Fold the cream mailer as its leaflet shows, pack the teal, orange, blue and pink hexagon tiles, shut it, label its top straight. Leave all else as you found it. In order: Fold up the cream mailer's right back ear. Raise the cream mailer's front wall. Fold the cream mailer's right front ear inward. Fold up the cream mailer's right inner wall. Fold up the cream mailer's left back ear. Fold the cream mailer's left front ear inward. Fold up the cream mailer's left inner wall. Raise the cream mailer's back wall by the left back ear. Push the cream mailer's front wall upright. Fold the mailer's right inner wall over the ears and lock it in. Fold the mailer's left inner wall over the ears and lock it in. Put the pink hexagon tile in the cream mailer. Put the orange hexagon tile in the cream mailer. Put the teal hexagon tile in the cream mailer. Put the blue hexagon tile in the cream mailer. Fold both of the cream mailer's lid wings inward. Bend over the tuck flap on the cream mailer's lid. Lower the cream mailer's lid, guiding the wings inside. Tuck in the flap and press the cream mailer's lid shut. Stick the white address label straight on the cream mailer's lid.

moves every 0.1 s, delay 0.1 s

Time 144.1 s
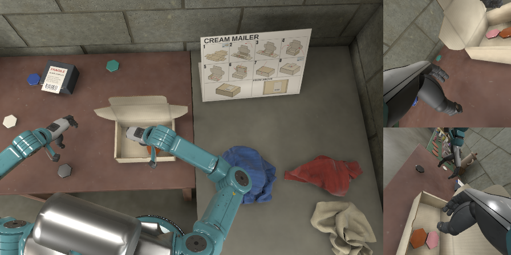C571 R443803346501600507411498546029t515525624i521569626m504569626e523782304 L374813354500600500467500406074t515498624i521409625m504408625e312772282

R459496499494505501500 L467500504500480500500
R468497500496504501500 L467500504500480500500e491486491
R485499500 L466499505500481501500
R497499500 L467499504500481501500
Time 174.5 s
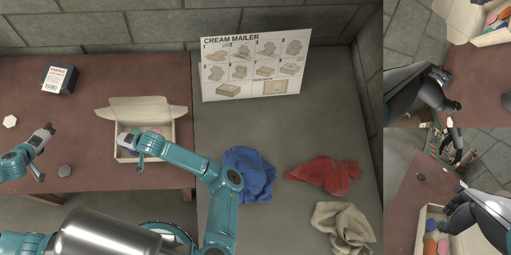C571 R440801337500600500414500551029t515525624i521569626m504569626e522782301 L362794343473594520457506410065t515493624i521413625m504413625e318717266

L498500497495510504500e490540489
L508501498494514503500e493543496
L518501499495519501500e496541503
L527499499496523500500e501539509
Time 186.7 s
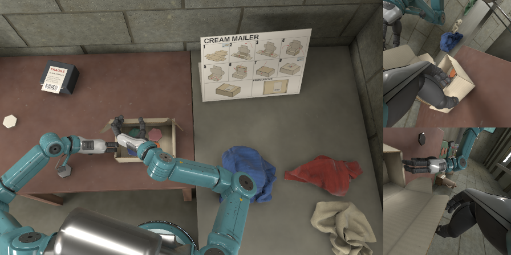C571 R444772351497537593400496499048t515516624i520578625m504578626e533785295 L414821342523595520403524498042t515481624i521425626m504425625e332780282

R501518489i502499500 Li500498500
R501518492
R499518495i502499500
R496516497
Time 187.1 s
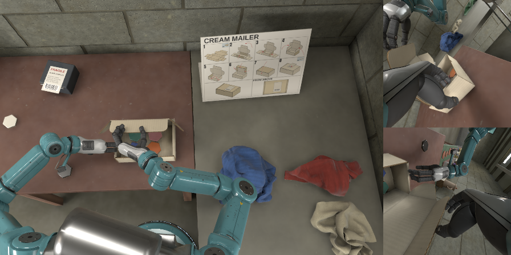C571 R444778346497537593400496499047t515516624i521578625m504578626e534789291 L414821342523595520403524498042t515481624i521425625m504425625e332780282

R496516498 Li501499501
R498518499
R499520501i501502500
R500521504i501503500
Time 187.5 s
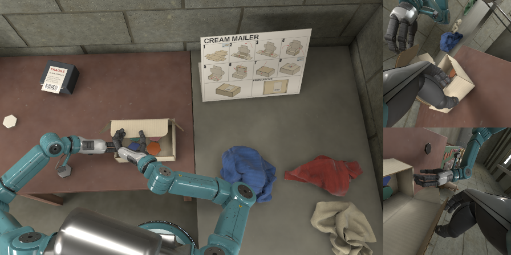C571 R443784345497537593400496499046t515516624i522575625m504578626e533792288 L414821342523595520403524498042t515482624i521425625m504425625e332780282

R500520505
R500518507i501504500
R499517508
R499514509i500504501
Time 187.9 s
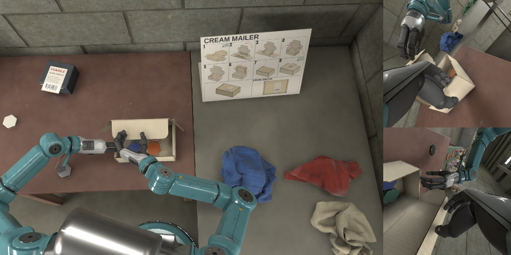C571 R443791346497537593400496499046t515516624i522576625m504578626e534794285 L414821342523595520403524498042t515482624i521425625m504425625e332780282

R500504507i500504501
R500489504
R500477501
R500472499
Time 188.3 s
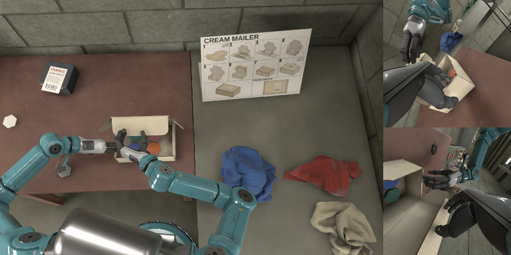C571 R443790348498537593400496499048t515516624i521579625m504578626e534794287 L414821342523595520403524498042t515482624i521425625m504425625e332780282

R500478499
R500489501i501500500
Ri500499500
hold
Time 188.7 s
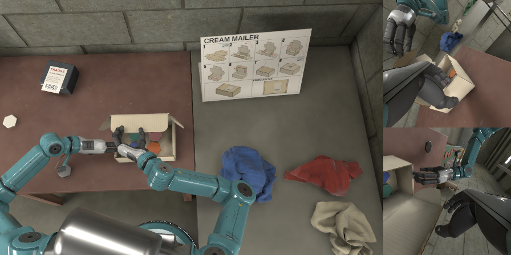C571 R443781347498537593400496499048t515516624i522580626m504578626e533790291 L414821342523595520403524498042t515482624i521425625m504425625e332780282

hold
Ri500499500 Li501499501
Ri500498500
R500502501
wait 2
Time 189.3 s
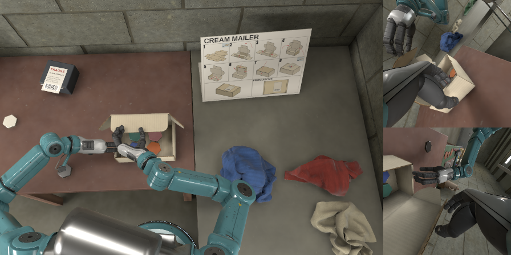C571 R443782348498537593400496499048t515516624i521578626m504578626e533790291 L414821342523595520403524498042t515482624i521425625m504425625e332780282

hold
R509488499498501502500t500502500i500498500m500499500
R518477497495502505500t500509499i500493499m500496499
R524482497491503509500t501518497i500488498m500493498
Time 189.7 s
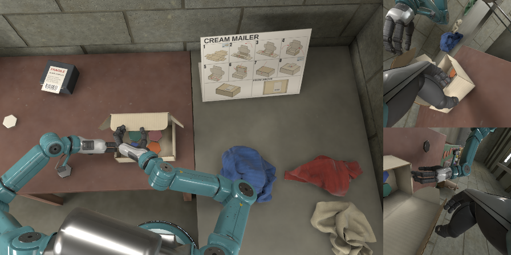C571 R447777347498540592400493501043t515519624i521575625m504577625e535788292 L414821342523595520403524498042t515482624i521425625m504425625e332780282

R527494500488504512500t501521496i500487498m500492498 L500508500
R529500502487504513500t500494501i500504501m500501501 L500503500
R529502502487505513500 L500496500
R529502502487505513500 L500485500
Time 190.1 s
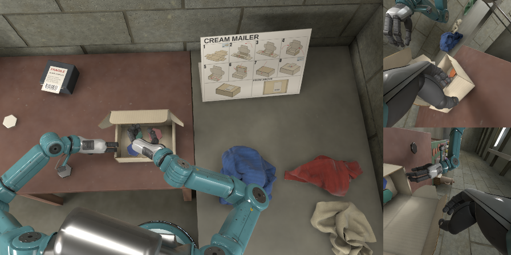C571 R459776346494556583403476510034t516524624i521572625m504574625e545787286 L414820342522596520403523498042t515482624i522424626m504425625e332780282

R529501501487505514500 L498475500500499500500
R529501501487505514500 L489479500497495497500i499501499e488485495
R529502501487505514500 L479489500494490493500
R529502501487505513500 L474494500492487490500
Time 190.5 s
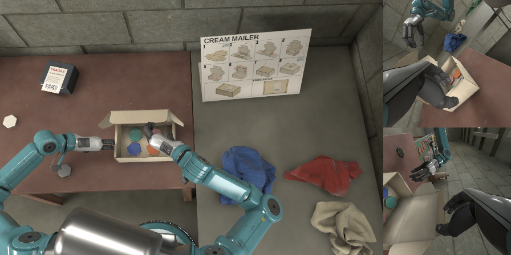C571 R469777346488567573410461521041t515519624i521575626m504575626e552786279 L411813342523596518404525492042t515482624i521425626m504425625e330776282

R529503501487505513500 L474495500492487489500
R528504503487505513500 L479491504493487490500
R526507505486505514500 L485488507493487490500
R524511508486505514500 L490485510492487490500
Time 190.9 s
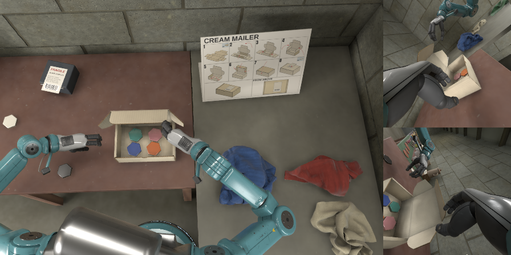C571 R482779347476578558423449538041t515519624i521575626m504575626e563783269 L401808343536592513414539468042t515482624i521425625m504425625e322770273

R523514511487505513500 L492483512492487490500
R522516512487505513500 L494482513493487490500
R521516512487505513500 L495482513493487490500
R521516512487505513500 L496481512493487490500
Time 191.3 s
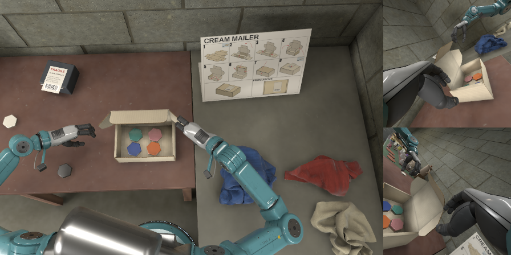C571 R491785351464582544438443554041t515519624i521575626m504575626e566781264 L398800349548587511428546448042t515482624i521425625m504425625e321768272

R521516513487505513500 L496482512493487490500
R518515514487505514500 L497486514492487490500
R514514515487505514500 L499491516492487490500
R508513519487504513500 L501498519493487489500
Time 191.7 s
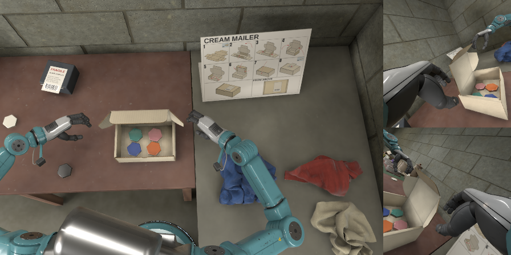C571 R498791355451581533452444567041t515519624i521575626m504575626e567782262 L397794354557582511445548432042t515482624i521425625m504425625e320766271

R501512522487504513500t500498500i500502500m500502500 L503505520493487490500t500503500i500497500m500497500
R495511524487505513500t500495500i500504500m500504500 L506508521493487490500t500504500i500496500m500496500
R491510524487505513500i500504500 L510509521493487490500
R486508521487505513500 L514509519492487490500m500498500e506501514
